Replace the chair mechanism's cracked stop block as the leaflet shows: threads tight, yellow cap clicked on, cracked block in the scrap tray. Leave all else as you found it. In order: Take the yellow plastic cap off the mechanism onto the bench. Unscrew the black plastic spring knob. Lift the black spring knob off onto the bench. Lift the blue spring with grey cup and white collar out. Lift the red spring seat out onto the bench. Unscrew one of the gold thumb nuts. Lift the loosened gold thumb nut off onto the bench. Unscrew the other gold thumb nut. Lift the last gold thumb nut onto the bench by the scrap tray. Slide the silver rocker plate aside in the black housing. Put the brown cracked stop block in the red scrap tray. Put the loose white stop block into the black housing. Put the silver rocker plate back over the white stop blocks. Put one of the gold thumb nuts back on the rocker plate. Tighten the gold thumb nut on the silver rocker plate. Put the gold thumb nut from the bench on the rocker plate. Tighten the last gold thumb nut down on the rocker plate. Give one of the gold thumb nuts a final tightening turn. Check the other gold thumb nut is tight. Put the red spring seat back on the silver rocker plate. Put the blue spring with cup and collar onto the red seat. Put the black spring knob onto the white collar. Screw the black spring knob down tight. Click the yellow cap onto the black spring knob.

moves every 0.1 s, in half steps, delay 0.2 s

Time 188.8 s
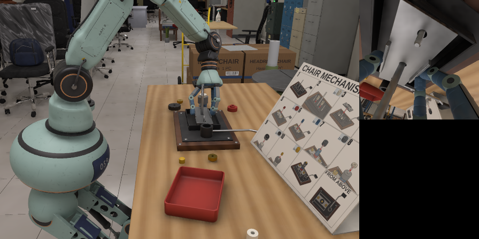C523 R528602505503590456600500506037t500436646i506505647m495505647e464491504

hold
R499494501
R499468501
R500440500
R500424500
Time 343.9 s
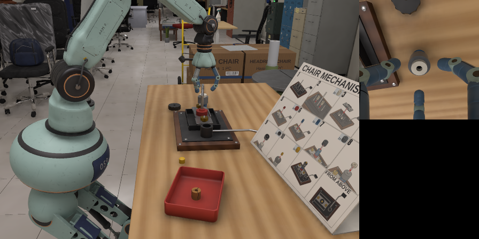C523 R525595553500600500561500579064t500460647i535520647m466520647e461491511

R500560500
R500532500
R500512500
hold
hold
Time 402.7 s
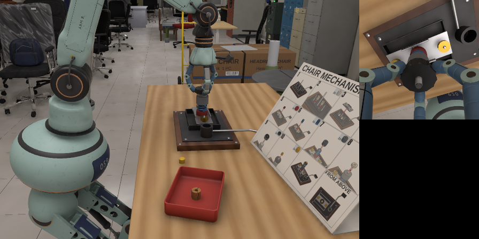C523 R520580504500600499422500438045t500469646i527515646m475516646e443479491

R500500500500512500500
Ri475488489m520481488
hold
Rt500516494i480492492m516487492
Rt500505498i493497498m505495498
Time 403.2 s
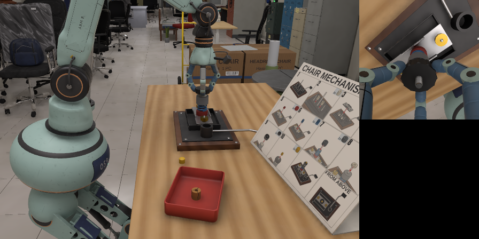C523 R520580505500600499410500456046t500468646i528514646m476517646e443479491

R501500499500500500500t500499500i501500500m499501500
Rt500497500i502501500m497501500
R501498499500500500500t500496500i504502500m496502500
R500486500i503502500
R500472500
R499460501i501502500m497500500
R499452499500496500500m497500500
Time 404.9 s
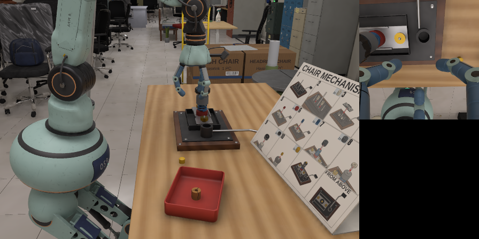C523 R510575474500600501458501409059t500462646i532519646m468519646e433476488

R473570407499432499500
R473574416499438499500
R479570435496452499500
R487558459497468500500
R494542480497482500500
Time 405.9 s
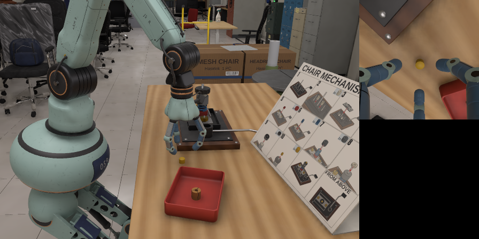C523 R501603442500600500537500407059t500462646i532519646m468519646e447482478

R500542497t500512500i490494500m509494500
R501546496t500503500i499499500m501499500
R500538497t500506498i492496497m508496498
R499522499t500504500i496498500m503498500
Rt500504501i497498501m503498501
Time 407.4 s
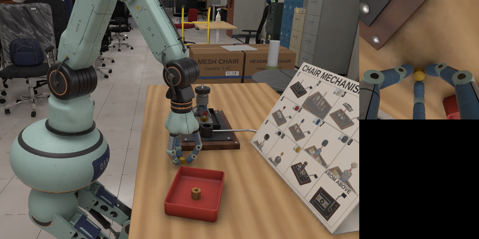C523 R501613441500600500536500407023t500481647i517510647m483510647e453485474

Rt500505500i495497500m505497500
Rt500506497i492495496m508495496
Rt500511493i485491490m515491490
R500502500t500516490i479488485m521488485
R500498500
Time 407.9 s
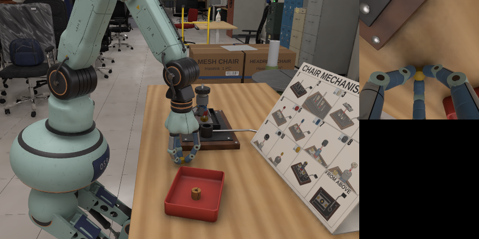C523 R501613441500600500536500407014t500485648i513507648m486508648e453485474

R500486500i481489487m519489487
R501470504500498500500
R506446523500484500500
R513428544500470500500
R519420566500454500500
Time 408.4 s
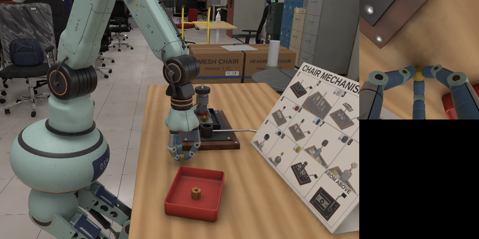C523 R501610442500600500537500407012t500486646i511507646m487507646e451484476

R524420582501444501500
R528424589501438501500
R530426596503432500500
R528432597503432500500
R531434600501430501500
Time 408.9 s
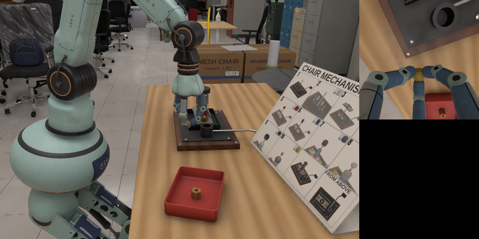C523 R506589460500600499573499431012t500486646i511507646m487507646e438478486

R533438601501430501500
R533442604503434500500
R531450603503440500500
R531460600503446500500
R525486580503460500500
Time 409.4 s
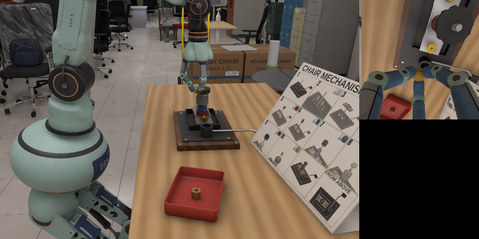C523 R514572486500600499599500487012t500486646i511507646m487507646e433477489

R516508555501474501500
R509518528501488501500
R503516508
R500512500
R501504499501500499500
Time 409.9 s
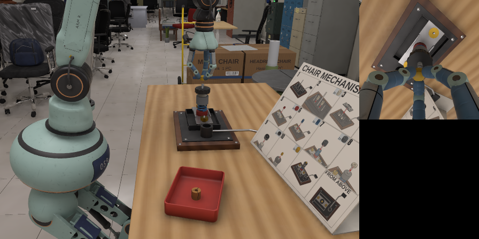C523 R520568505500600500598501519012t500486646i511507646m487507646e439478491

hold
R500500500
hold
R500502500
R501504501
R501508501
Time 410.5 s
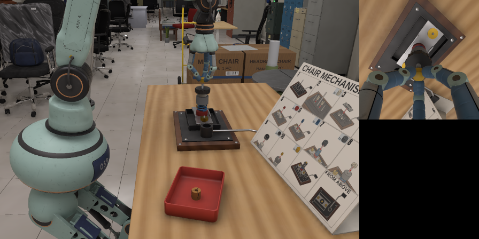C523 R520570505500600501598500519012t500486646i511507646m487507646e439478491

R500510500
R500510500
R500508500
R500508500i482488487
R500510500
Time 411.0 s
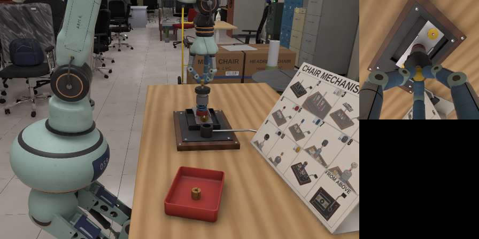C523 R520572505500600501598500519012t500486646i511507646m487507646e440478491

R500510500
R500508500
hold
hold
R500506500
R500510500
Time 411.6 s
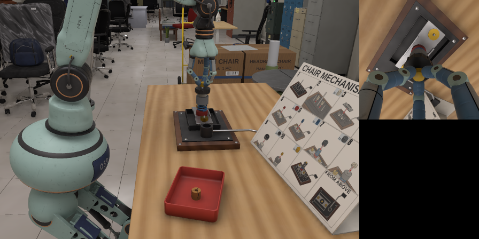C523 R520574505500600501598500519012t500486646i512506646m487507646e441479491

R500514500
R500516500
R501516501
hold
Ri481490488
R501500501
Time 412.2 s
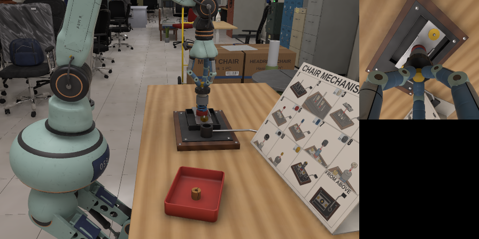C523 R520575505501600501598499519012t500486646i511506645m487507645e441479491

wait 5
R500500500
hold
hold
hold
R501502501500498500500t500509496i488493494m512493494
R501504501t500502499i498499499m502499499
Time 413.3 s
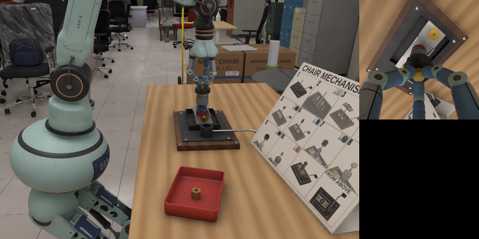C523 R520574505500600500598500519012t500486646i511507645m487507646e441479491

R501504501500498500500t500498500i501501500m499501500
R500500500500498500500t500496500i503502500m497502500
R500480500500498500500t500492500i508504500m494504500
R497454500t500484500i515509500m487509500
R486430497t500488500i512507500m489507500
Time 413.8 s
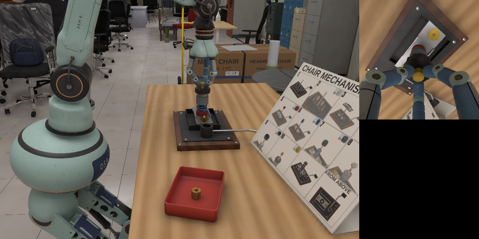C523 R520574505500600500598500521018t500482646i514508646m485508646e441479491

R470420496500502500500t500493500m493504500
R456424494
R449438492499502501500i501500501m500500501
R456456494
R472470495
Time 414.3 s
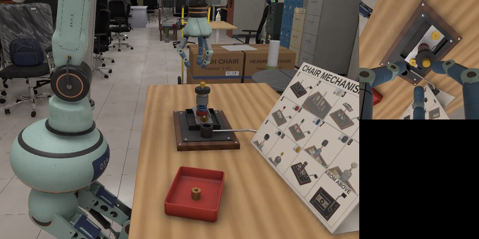C523 R513555504501600500598499520045t500469646i526515646m474515646e430476489

R487484499
R497496500
hold
hold
hold
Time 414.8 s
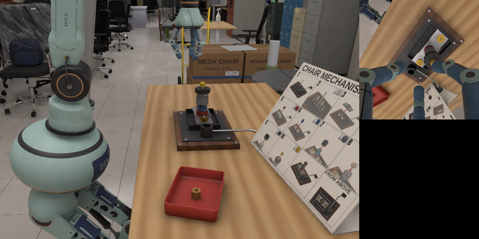C523 R508550503500600500598500520045t500469646i527515647m474515647e423475488

hold
hold
hold
hold
hold
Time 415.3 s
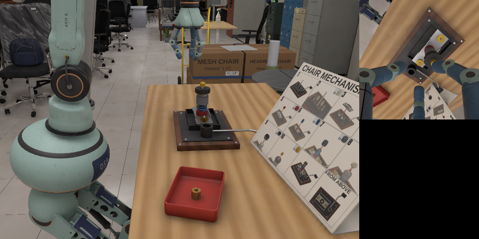C523 R508550503500600500598500520045t500469646i527515647m474515647e423475488

hold
hold
hold
hold
hold
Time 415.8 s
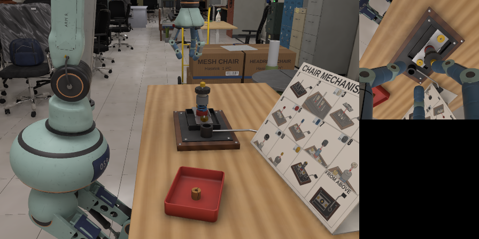C523 R508550503500600500598500520045t500469646i527515647m474515647e423475488

done
